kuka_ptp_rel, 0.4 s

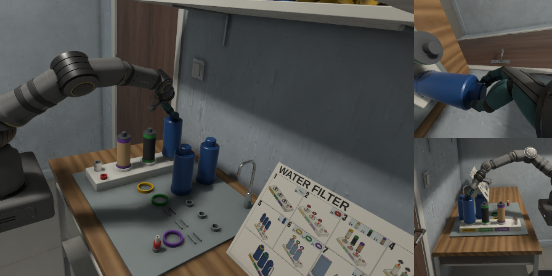R joints 35 50 58 76 -14 31 -87, 659 91 241, 58 -11 -80, 17 98 -1, 35, tips 13 16 104, 20 64 105, 6 64 105. Torso joints 573. Base. Camera 66 -805 608, 61 69 -39, 78 -62 12

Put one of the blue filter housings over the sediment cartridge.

PTP_REL {A1 -0.16, A2 0.78, A3 -0.30, A4 0.07, A5 -0.22, A6 -0.64, A7 -0.35}
GRIP(13.7)
SET_thumb({thumb_x -0.6, thumb_y -8.6, thumb_z 2.8})
SET_index({index_x 0.7, index_y 5.4, index_z 1.5})
SET_middle({middle_x 0.1, middle_y 5.0, middle_z 2.5})
